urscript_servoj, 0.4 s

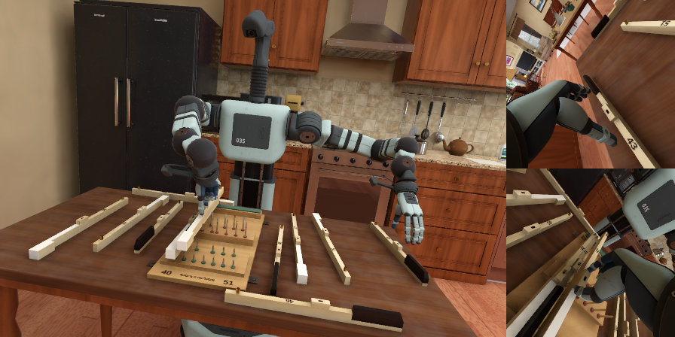R joints 102 -7 21 38 -31 -106 -130, 510 -58 102, -4 -1 -100, -100 -1 4, 19, tips 12 17 104, 13 60 105, 6 36 58, -8 30 54. L joints 142 107 51 106 67 15 -86, 405 506 69, 0 0 -100, -99 -12 0, 81, tips 13 10 103, 18 -89 104, 3 -89 105, -11 -90 102. Torso joints 685. Base. Camera 1284 152 410, -97 -11 -23, -13 99 10
servoj([1.7859, -0.1272, 0.3680, 0.6642, -0.5326, -1.8460, -2.2616]) # right
rq_move(196) # right
set_thumb([0.012, 0.017, 0.104]) # right
set_index([0.013, 0.060, 0.105]) # right
set_middle([0.006, 0.036, 0.058]) # right
set_ring([-0.008, 0.030, 0.054]) # right
servoj([2.4714, 1.8650, 0.8850, 1.8579, 1.1667, 0.2685, -1.4944]) # left
rq_move(0) # left
set_thumb([0.013, 0.010, 0.103]) # left
set_index([0.018, -0.089, 0.104]) # left
set_middle([0.003, -0.089, 0.105]) # left
set_ring([-0.011, -0.090, 0.102]) # left
set_torso([0.685])
set_base([0.000, 0.000, 0.0000])

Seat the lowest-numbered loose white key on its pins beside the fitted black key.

servoj([1.7446, -0.1220, 0.3826, 0.6252, -0.5153, -1.8641, -2.2842]) # right
rq_move(242) # right
set_thumb([0.014, 0.034, 0.100]) # right
set_index([0.015, 0.042, 0.100]) # right
set_middle([0.005, 0.036, 0.058]) # right
set_base([0.000, 0.000, 0.0001])
